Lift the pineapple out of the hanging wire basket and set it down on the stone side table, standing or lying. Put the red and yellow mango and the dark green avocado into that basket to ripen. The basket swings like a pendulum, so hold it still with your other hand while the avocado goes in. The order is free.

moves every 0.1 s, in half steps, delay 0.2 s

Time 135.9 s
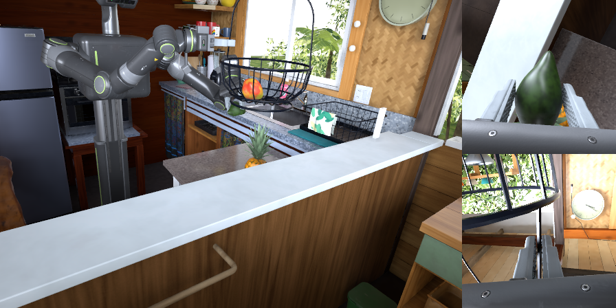C523 R503516513593500537463500593007e395557522 L511581550519577440424551541055e492589639

L525414492480470507500
L525412495481470508500
L522410495479472510500
L520410496479472510500
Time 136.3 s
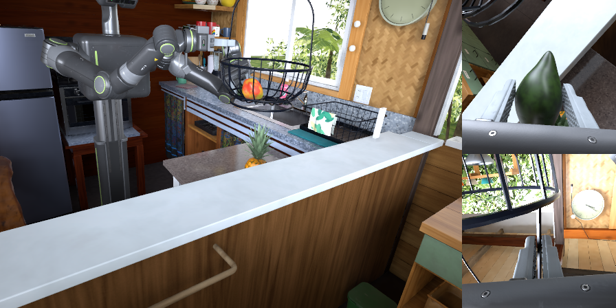C523 R503516513593500537463500593007e395557522 L518562548530569434415551514055e497579635

L520410496479472512500
L519412492479472512500
L518412487479474515500
L515414480481474518500
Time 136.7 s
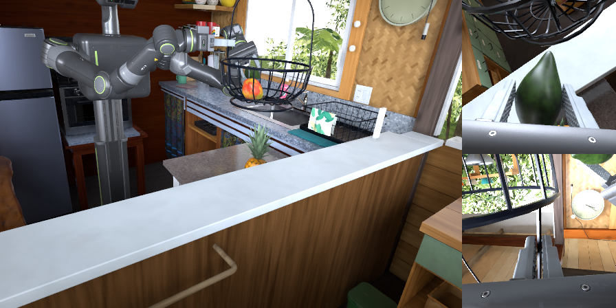C523 R503516513593500537463500593007e395557522 L524543546539562432410543488055e501568629

L514420473483474520500
L513428460484476521500
L513436447485478523500
L510450431486478524500
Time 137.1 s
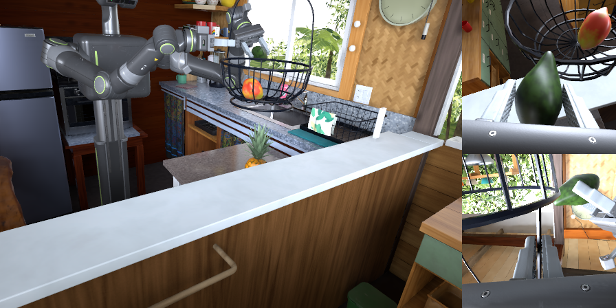C523 R503516513593500537463500593007e395557522 L529525540543559432410526465055e501557617

L507466418489478525500
L507490408492480525500
L506514404492482525500
L508536407494486521500
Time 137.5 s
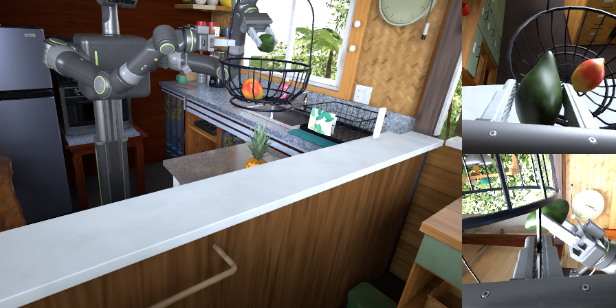C523 R503516513593500537463500593007e395557522 L533516524543561434414504449055e495546598

L508548413495488519500
L508558423496490517500
L507562434496490511500
L504562449496492508500
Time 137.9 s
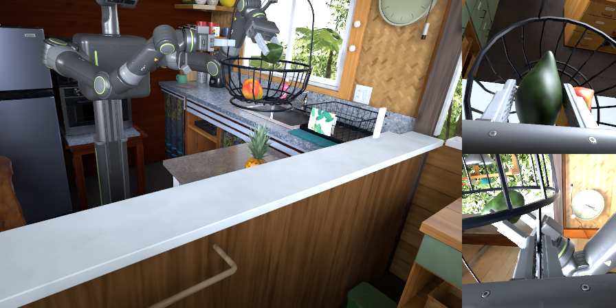C523 R503516513593500537463500593007e395557522 L536524503538566436421488440055e487540584

L502556462497496505500
L500542479498496504500
L496526493497498503500
L493512501
